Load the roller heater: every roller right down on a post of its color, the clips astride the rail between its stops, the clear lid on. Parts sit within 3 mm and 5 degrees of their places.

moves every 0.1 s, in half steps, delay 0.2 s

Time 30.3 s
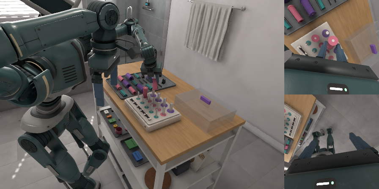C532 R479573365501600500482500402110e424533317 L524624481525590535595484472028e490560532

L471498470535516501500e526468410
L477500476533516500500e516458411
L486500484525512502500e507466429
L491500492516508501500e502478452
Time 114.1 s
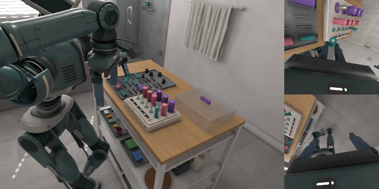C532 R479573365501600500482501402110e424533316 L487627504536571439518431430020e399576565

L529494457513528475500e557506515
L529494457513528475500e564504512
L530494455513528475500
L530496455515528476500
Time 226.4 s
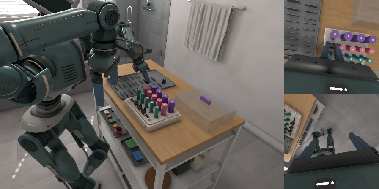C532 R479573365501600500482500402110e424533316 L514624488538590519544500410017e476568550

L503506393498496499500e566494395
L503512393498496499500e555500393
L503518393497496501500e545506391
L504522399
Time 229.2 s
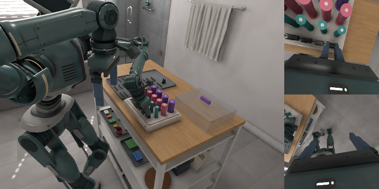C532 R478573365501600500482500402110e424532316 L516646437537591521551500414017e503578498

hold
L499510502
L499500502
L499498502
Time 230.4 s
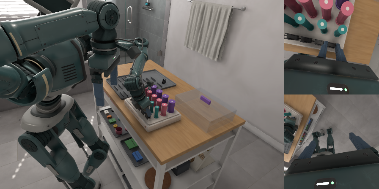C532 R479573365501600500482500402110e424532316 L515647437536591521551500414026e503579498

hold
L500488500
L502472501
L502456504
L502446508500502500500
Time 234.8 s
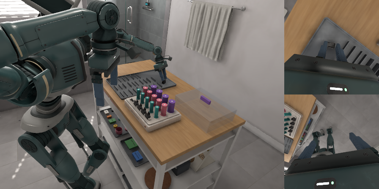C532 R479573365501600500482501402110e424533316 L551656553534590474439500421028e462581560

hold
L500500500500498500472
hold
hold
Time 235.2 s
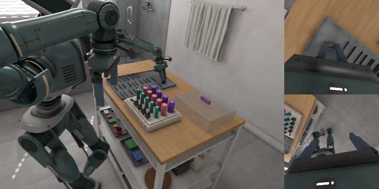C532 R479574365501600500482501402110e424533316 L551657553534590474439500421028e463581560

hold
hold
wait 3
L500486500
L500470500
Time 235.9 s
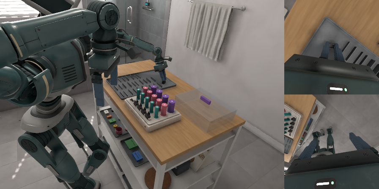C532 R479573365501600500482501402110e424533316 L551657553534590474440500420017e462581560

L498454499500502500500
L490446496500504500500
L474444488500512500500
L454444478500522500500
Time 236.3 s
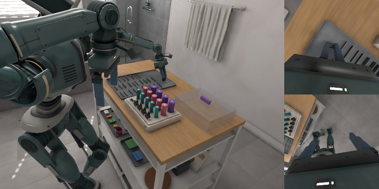C532 R479573365501600500482501402110e424533316 L551650553534590474439500421017e461580561

L438448468500530500500
L425452462500536500500
L423456461499538502500
L428462464499536502500
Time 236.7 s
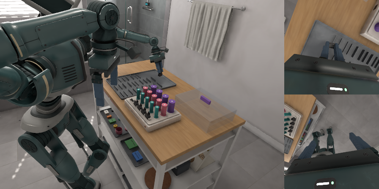C532 R479574365501600500482501402110e424533316 L540638548529591469426501433017e451576565

L446470473497528501500
L466480483497516501500
L485488490499508502500
hold
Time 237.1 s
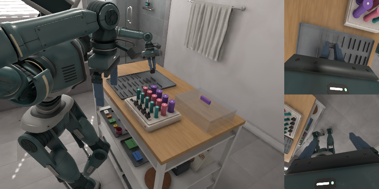C532 R479573365501600500482501402110e424533316 L526630541521590463412501452017e440575568

hold
hold
hold
B500500492
B500500479
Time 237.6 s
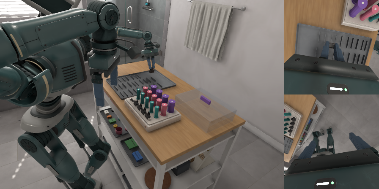C532 R479574365501600500482500402110e424533316 L525629541520590462411500454017e439575568

L500500500 B500500464
B500500451
B500500440
B501500433
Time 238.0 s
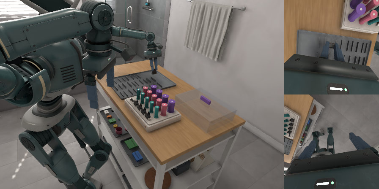C532 R473573360501600500475500403110e412533315 L532629531517590461408500460017e452575564

B501501429
B501501427
B500500430
B500500436
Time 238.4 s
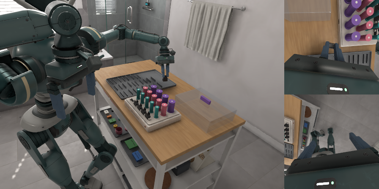C532 R459574348501600500458501409110e394533315 L547629507510590458403500477017e471575555

B500500445
B501500456
B501500470
B500500484
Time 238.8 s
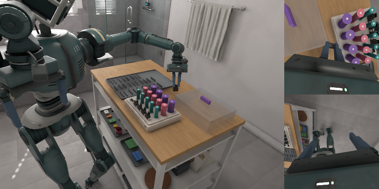C532 R440574339501600500441501419110e370533319 L558629477501591458400500497017e493575539

hold
hold
hold
hold
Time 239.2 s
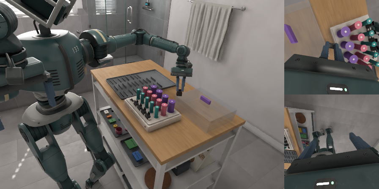C532 R434574337501600500436501423110e363533321 L560629468499591458400500503017e499575534

hold
L498498500
L488496501500508500500
L474490503500516500500
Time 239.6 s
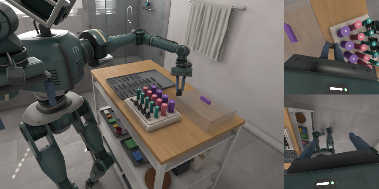C532 R435573337501600500437501423110e363533321 L560629469499590457400500502017e499575534

L450486503500526500500
L426484504500534500500
L410484505500538502500
L404486505500540502500
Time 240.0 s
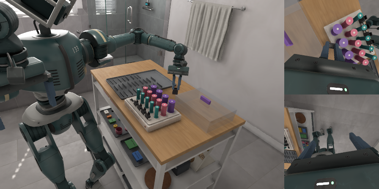C532 R435574337501600500437501423110e363533321 L552627469493591458401500517017e496574536

L402490505500540502500
L399492507500540502500
L398496506500540502500e457500524
L399500507500540500500e459504520
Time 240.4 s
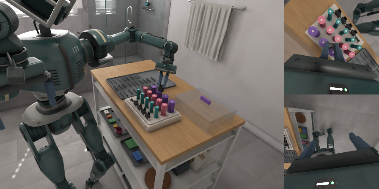C532 R435574337501600500437501423110e363533321 L531625470481591462411500545017e488574541

L400506505500540500500e461504518
L402512505500540502500
L408518505500540502500
L418526506500538502500
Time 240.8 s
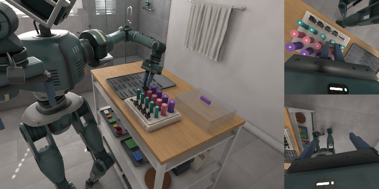C532 R435573337501600500437501423110e363533321 L509625471471591469428501569017e478574546

L440536505500530502500
L464542502498520500500
L484534501500510500500
L496524500
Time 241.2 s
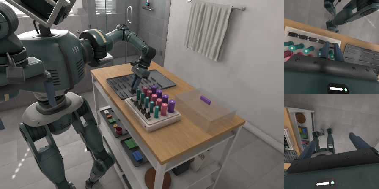C532 R435574337501600500437501423110e363533321 L493633472464591478449501586017e474572548

L500516500500500500500
L500510500
hold
hold
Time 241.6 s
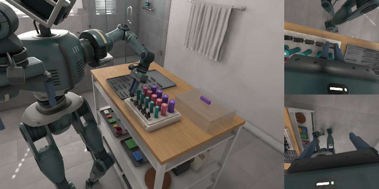C532 R435574337501600500437501423110e363533321 L492637472463590478450500587017e475572547

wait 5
L504516500498500502500
L506530500498498502500
L506532500498498502500e508504498
L502526500e506506498
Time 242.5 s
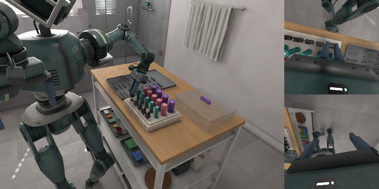C532 R434573337501600500437501423110e363533321 L493638472463590478450501586017e475572547

L500524500
L500526500
L500536500
L500548500
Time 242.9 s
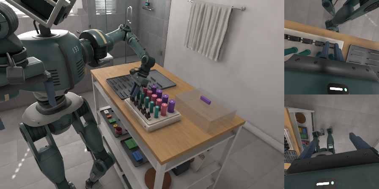C532 R434573337501600500437501423110e363533321 L493643472462590477449501586017e477572547

L504502500500500500500
L504498502500500500500
hold
hold
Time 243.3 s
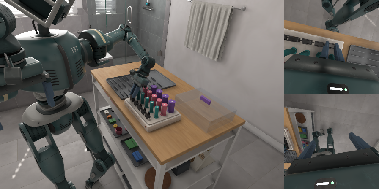C532 R434574337501600500437501423110e363533321 L494644472462589476449501586017e477572546

hold
L502488500
L502478500
L500482500
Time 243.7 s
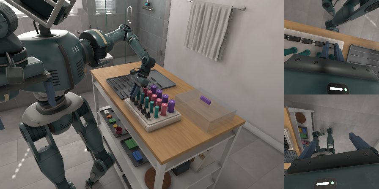C532 R434573337501600500437501423110e363533321 L494644472462589476449501586017e477572546

hold
hold
hold
L502500498
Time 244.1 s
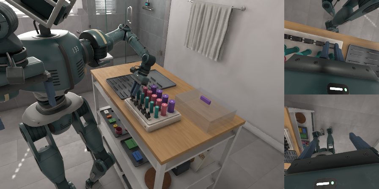C532 R435573337501600500437501423110e363533321 L494641472462589476449501586017e476572547

L502502498
L502510498
L500518500
L498524500
L498528500
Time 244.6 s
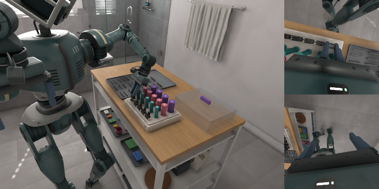C532 R435573337501600500437501423110e363533321 L494642472462589476449501586017e477572546

L500532500
L500544500
L500546500
L506504500500500500500
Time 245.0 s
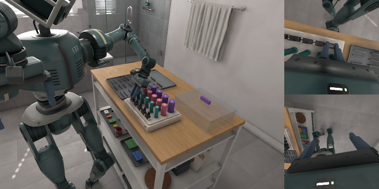C532 R434573337501600500437501423110e363533321 L494645472462589475449502586017e478572546

hold
hold
L502504498
hold
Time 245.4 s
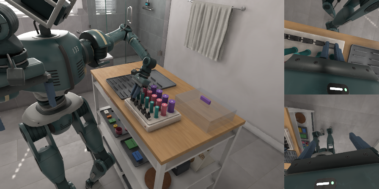C532 R435574337501600500437501423110e363534321 L495645472460588474450503586017e478572546

L502502500
L502500500
hold
L502496500
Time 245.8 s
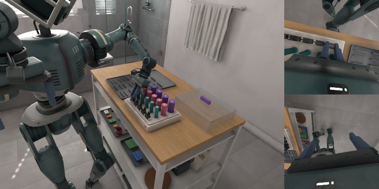C532 R434573337501600500437501423110e363533321 L494645472461588474449503586017e478571546

L502490500
L502470500
L500456500
L498470500
L498490500
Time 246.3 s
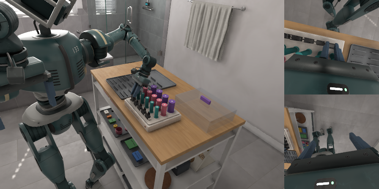C532 R435573337501600500437500423110e363533321 L495642472462589474449503586017e476571547

hold
hold
L498492500502500500500
L496486500504500498500
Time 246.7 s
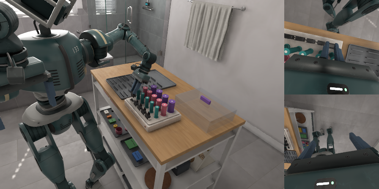C532 R435573337501600500437500423110e363533321 L495638472461589474449503586017e475571547

L494482500504498498500
L494486500504498498500
L496498500
L498512500
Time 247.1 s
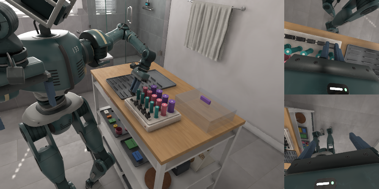C532 R435573337501600500437501423110e363533321 L494635472462590476449501586017e474571547

L500514500
L500510500
hold
L500502500
